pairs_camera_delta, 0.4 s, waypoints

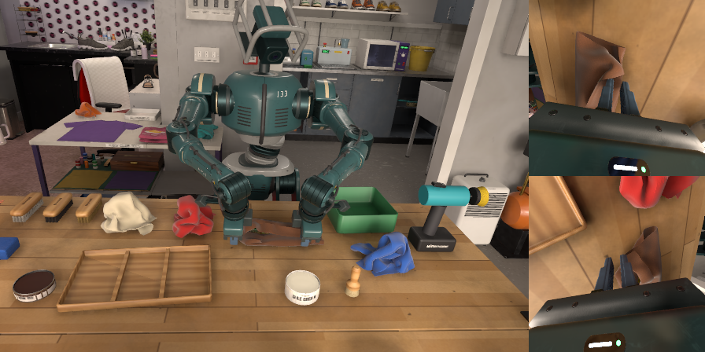R -82 166 983, -7 67 74, 0 -74 67, 14. L 111 173 997, -6 66 75, 0 75 -66, 14. Base. Camera 604, 6 -90 -43

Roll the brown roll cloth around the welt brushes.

R: position x=+1 y=+3 z=-4 rotation rx=-2.4 ry=-0.2 rz=+0.1 grip=+12 | L: position x=+0 y=+4 z=-5 rotation rx=-2.6 ry=-0.2 rz=+0.1 grip=+12 | base forward=+0 left=+0 turn_left=+0.0
